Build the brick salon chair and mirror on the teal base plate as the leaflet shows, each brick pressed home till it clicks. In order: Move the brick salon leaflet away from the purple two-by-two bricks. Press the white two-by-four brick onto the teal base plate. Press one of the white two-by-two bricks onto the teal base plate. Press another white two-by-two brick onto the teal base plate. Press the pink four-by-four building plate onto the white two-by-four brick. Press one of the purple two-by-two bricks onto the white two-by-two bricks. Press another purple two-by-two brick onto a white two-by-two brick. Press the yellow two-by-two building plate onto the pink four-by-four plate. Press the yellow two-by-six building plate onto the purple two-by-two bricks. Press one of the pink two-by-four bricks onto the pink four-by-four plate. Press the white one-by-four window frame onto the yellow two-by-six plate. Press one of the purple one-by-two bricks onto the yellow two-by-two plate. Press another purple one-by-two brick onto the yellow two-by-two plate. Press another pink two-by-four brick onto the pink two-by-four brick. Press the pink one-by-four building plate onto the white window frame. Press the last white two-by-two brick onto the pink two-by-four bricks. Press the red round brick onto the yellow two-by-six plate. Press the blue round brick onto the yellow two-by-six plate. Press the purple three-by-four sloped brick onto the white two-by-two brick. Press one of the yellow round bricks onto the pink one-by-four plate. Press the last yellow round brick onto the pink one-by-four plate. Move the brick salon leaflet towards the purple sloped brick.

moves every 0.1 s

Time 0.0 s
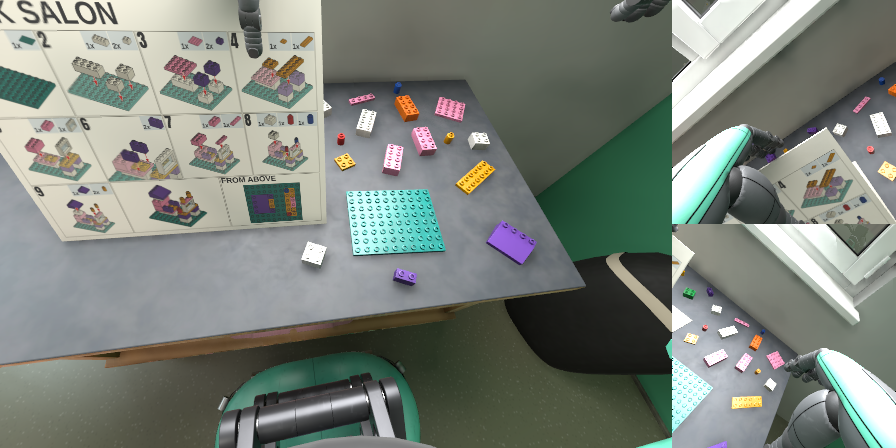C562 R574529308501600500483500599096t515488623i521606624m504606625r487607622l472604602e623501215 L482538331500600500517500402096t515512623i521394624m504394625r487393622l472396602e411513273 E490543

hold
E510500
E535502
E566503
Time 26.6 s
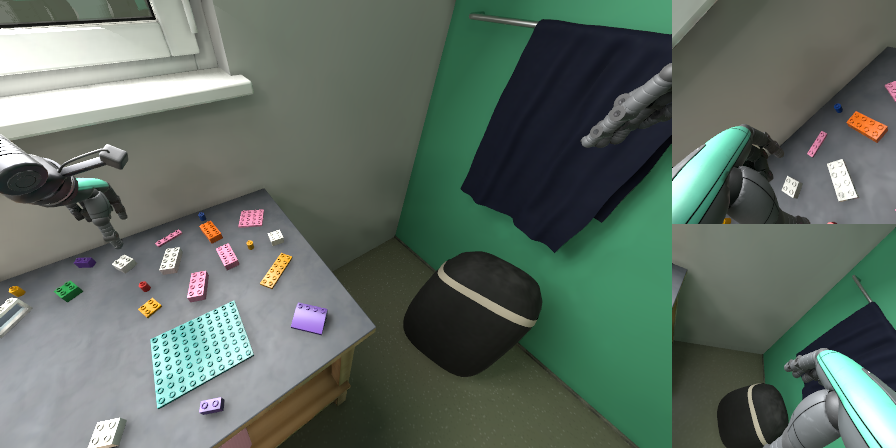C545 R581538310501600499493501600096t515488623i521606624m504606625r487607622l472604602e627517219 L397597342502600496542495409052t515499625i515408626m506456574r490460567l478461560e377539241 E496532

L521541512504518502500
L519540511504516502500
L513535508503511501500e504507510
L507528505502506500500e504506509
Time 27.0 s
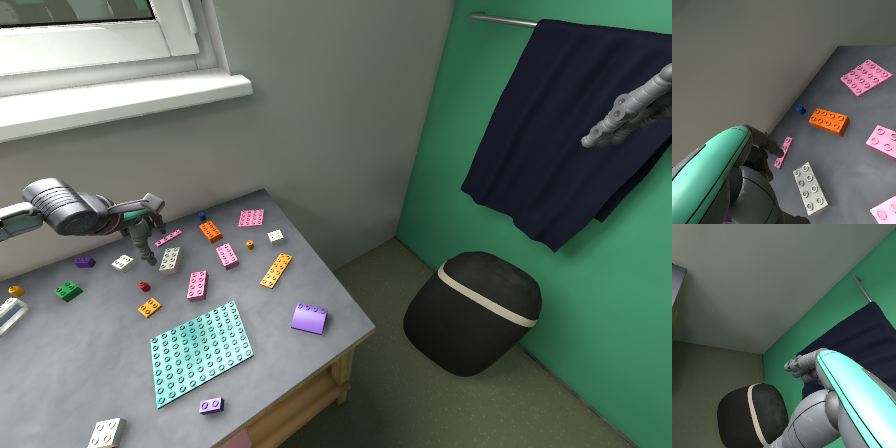C545 R581538310501600499493501600096t515488623i521606624m504606625r487607622l472604602e627517219 L404614346500600500523500403052t515499625i515408626m506456574r490460567l478461560e378543245 E496532

L502515502e502503504
L501506500501501500500
hold
hold
hold
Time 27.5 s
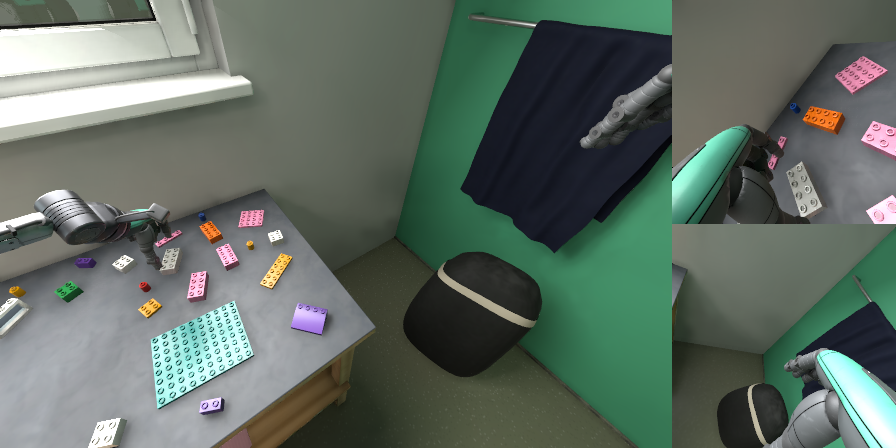C545 R581539310501600499493501600096t515488623i521606624m504606625r487607622l472604602e627517219 L405617347500600501521501402052t515499625i515408626m506456574r490460567l478461560e379544246 E496532

hold
L499499500
L499498500
hold
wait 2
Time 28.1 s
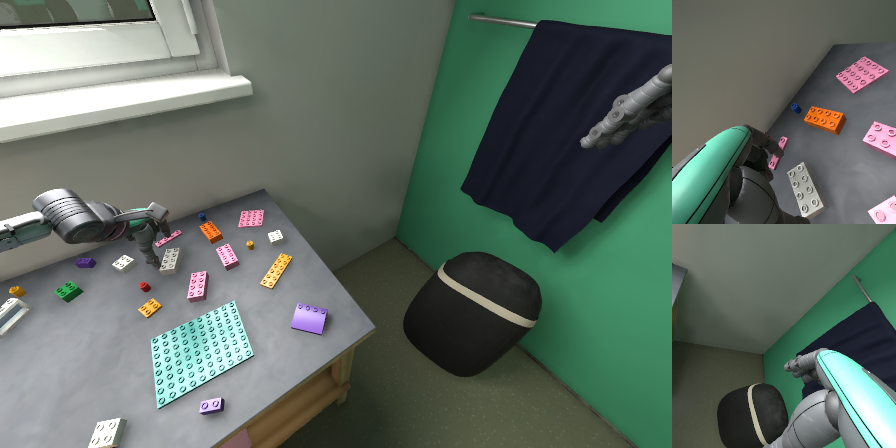C545 R581539310501600499493501600096t515488623i521606624m504606625r487607622l472604602e627517219 L404616347500600501521501402052t515499625i515408626m506456574r490460567l478461560e379544246 E496532

L499508501499500500500
L499517501
L500522501
L500523501
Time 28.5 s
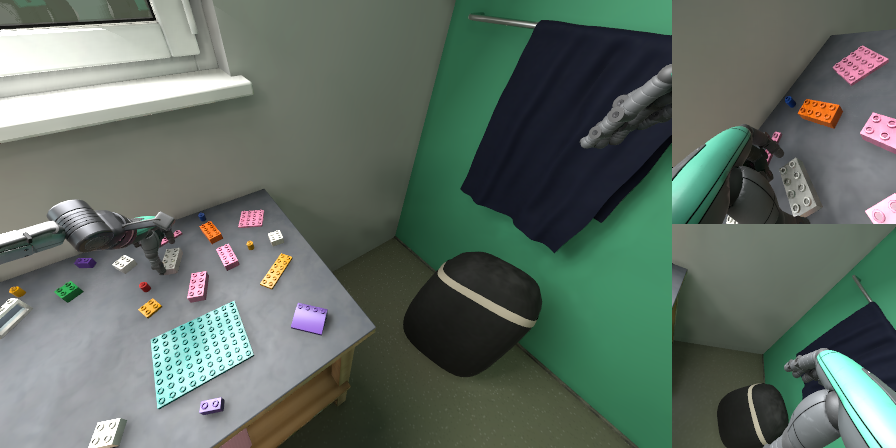C545 R581539310501600499493501600096t515488623i521606624m504606625r487607622l472604602e627517219 L404624347500600500521500402052t515499625i515408626m506456574r490460567l478461560e380546248 E496532

L500520499
L500515499
L500508500
L500504499
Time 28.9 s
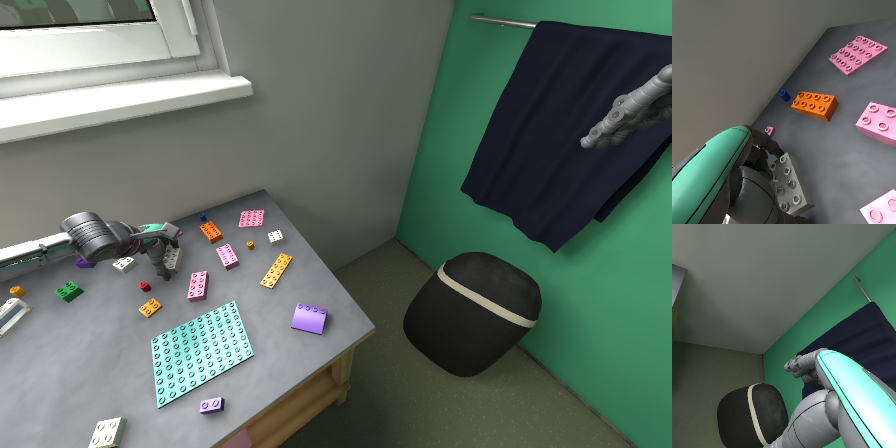C544 R581539310500600500493500600096t515488623i521606624m504606625r487607622l472604602e627518219 L404628348500600501521501402051t515499625i515409626m506456574r490460567l478461560e381548250 E496532

hold
Li500499500
L500503499i500498500
L500499499
L500494499
L500493500
